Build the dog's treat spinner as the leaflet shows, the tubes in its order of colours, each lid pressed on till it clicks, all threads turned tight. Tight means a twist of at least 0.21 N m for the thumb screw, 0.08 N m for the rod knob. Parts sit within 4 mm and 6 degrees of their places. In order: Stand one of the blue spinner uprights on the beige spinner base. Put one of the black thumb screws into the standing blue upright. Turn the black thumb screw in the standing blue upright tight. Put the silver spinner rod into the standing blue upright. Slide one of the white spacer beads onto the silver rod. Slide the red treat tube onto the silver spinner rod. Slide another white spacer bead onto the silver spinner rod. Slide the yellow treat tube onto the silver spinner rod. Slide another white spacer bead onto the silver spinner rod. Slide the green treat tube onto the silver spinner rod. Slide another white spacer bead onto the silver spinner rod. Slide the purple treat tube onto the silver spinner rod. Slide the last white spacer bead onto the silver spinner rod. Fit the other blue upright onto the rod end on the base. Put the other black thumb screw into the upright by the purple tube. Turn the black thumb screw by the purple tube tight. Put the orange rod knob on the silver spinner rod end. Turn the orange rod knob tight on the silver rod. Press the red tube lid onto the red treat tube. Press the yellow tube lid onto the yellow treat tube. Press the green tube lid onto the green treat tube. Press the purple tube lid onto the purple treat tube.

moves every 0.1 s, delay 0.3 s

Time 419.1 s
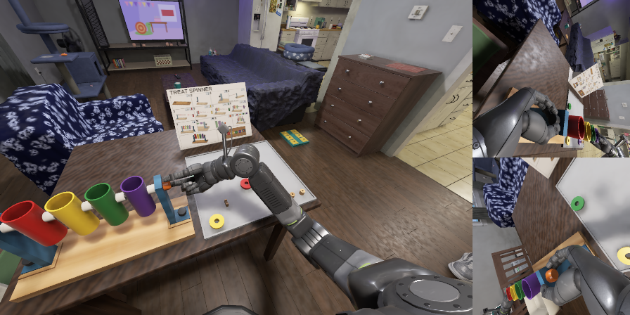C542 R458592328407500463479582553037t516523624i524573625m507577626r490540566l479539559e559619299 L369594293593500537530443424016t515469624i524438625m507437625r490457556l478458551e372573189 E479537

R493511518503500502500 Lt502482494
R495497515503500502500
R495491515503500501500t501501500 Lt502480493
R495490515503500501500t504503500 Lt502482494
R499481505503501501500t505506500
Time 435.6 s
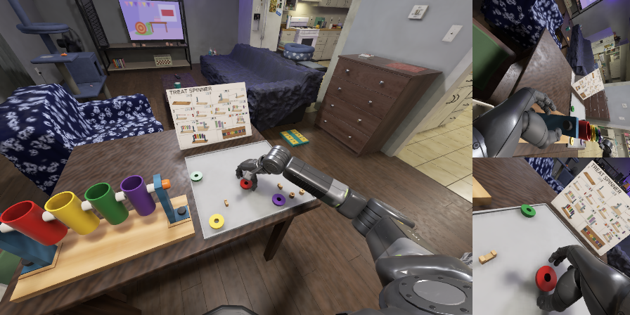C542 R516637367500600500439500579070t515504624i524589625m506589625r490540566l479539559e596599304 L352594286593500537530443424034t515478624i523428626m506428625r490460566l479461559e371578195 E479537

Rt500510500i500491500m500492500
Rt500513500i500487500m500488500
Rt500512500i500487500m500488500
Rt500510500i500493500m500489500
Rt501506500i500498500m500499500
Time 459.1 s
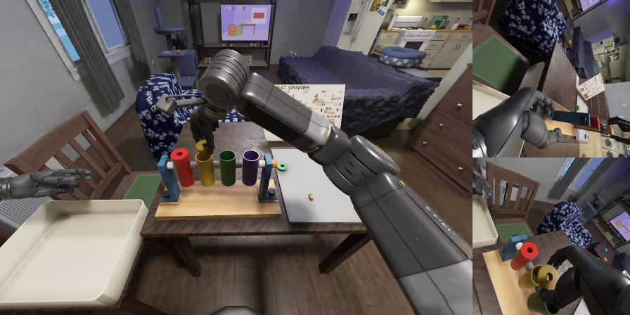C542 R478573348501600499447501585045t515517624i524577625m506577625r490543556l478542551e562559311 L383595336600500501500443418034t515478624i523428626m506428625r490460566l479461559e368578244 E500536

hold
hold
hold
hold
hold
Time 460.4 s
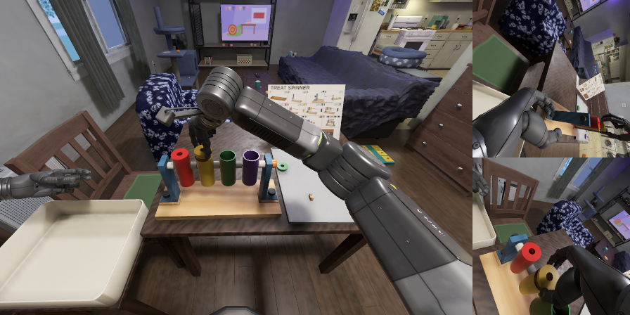C542 R476579349499600499448500585044t515518624i524577625m506577625r490543556l478542551e560562311 L383595336600500501500443418034t515478624i523428626m506428625r490460566l479461559e368578244 E500536

R501508499t504540486i497479495m501482495
R501509499t504536489i497481496m501484496
R501509499t503533490i497483496m500485496
Rt503534490i498482496
R501502499t504535489i498481496m500484496
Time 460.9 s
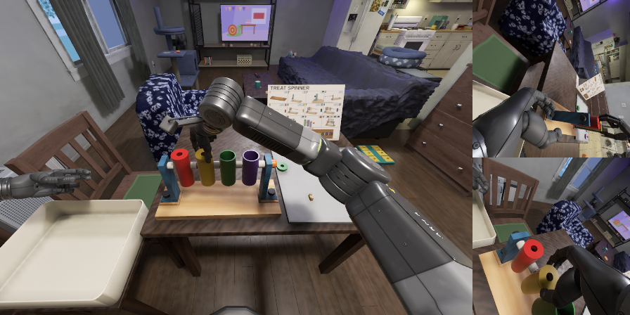C542 R476583349499600500448499585044t515517624i524576625m506576625r490543556l478542551e561565311 L383594337600500501500443418034t515478624i523428626m506428625r490460566l479461559e368578244 E500536

R501497499t504538487i498480495m500483495
R501495499t504540487i497479495m500482495
R501495499
Rt504539487
R501497498 L501498498
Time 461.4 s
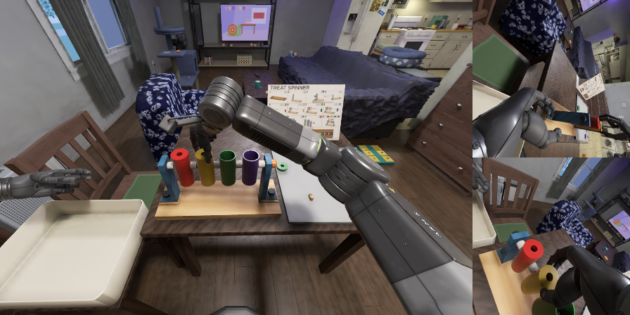C542 R476582349499600500448500585044t515517624i524576625m506576625r490543556l478542551e561565310 L383595336600500501500443418034t515478624i523428626m506428625r490460566l479461559e368578244 E500536

hold
Rt504538488i498480496m500483495
hold
hold
R501499499
R501500499t503528493i498485497m500487497
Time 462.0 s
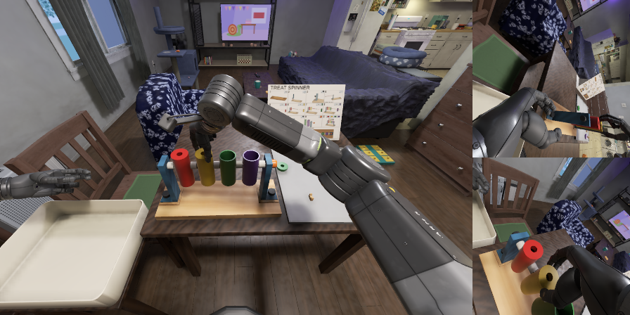C542 R476581349499600500448500585044t515518624i524577626m506576625r490543556l478542551e561565310 L383595336600500501500443418034t515478624i523428626m506428625r490460566l479461559e368578244 E500536

Rt501510498i499495499m500495499
Rt500499500i500501500m500501500
Rt500499500i500501500m500501500
Rt500499500i500502500m500502500
Rt500499500i500502500m500502500
Rt500494500i500505500m500505500r500499501l500499501
Rt500492500i500507500m500508500r500499502l500500503
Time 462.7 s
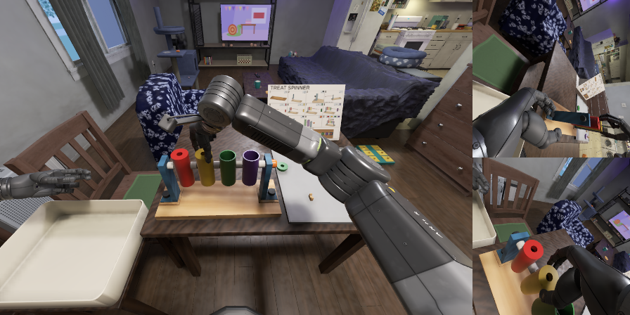C542 R476582349499600500448500585048t515515624i524578626m506578625r490543556l478542551e561565310 L383595336600500501500443418034t515478624i523428626m506428625r490460566l479461559e368578244 E500536

Rt500495500i500504500m500505500r500498506l500499504
Ri500501500m500501500r500499504l501497504
Rt500501500l501498505
Rr500500502
hold
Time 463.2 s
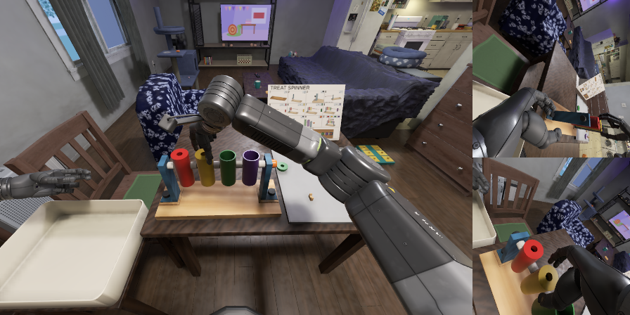C542 R476582349499600500448500585062t515508624i524585626m506586626r490541559l478541554e561565311 L383595336600500501500443418034t515478624i523428626m506428625r490460566l479461559e368578244 E500536

Rr500500502l500500502
Rr500500502
Rr500500502
R502492499t500495500i500504500m501505500r500500502
R502478500500501500500
R510472508500502500500
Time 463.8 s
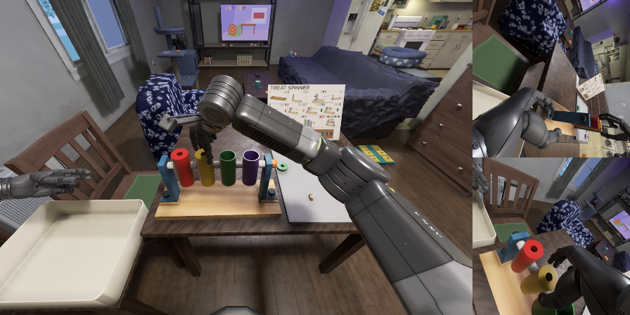C542 R476582349499600500448500585061t515509624i524585626m506585626r490541564l478539560e561565311 L383595336600500501500443418034t515478624i523428626m506428625r490460566l479461559e368578244 E500536

R525478522500505500500m500501500
R538492535500507500500
R544501541500508500500r500499501
R544508542500508500500e519500498
R543510541500508500500e518500498
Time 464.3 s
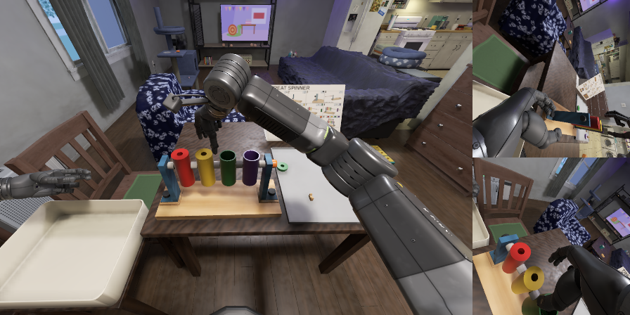C542 R482574355500600499452500587070t515504624i524589626m507589626r490541565l478539560e562560311 L383595336600500501500443418034t515478624i523428626m506428625r490460566l479461559e368578244 E500536

R543511540501508500500
R543512539501508500500
R544517535501508500500
R545523531501508500500
R545530524501508499500
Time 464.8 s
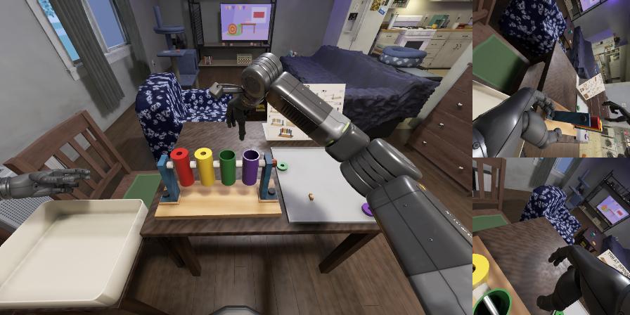C542 R503578375499600499464501593070t515504624i524589626m507589626r490540566l478539560e571560310 L383594336600500501500443418034t515478624i523428626m506428625r490460566l479461559e368578244 E500536

R545536517501509500500
R543540510501508500500
R542543506500508500500
R540544504500508500500e521520488
R540545503500508500500e520519487
